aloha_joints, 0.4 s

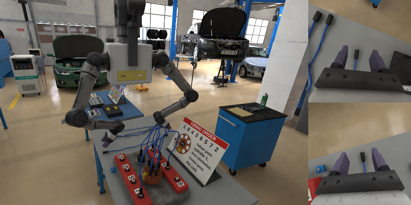R joints 33 26 -124 105 32 -103 25, 95 -225 98, -1 -64 -77, -100 2 0, 61. L joints 22 45 -114 109 23 -95 27, 34 332 99, -18 62 -76, 96 28 0, 58. Torso joints 682. Base. Camera 1182 -300 849, -85 37 -37, 38 92 4
[0.375, 0.794, -1.998, 1.902, 0.407, -1.664, 0.466, 0.62, 0.571, 0.456, -2.171, 1.831, 0.558, -1.798, 0.431, 0.65, 0.682, 0.000, 0.000, 0.000]

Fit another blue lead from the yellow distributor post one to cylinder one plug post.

[0.346, 0.685, -1.976, 1.732, 0.503, -1.753, 0.450, 0.62, 0.513, 0.361, -2.157, 1.640, 0.626, -1.878, 0.413, 0.65, 0.682, 0.000, 0.000, 0.000]
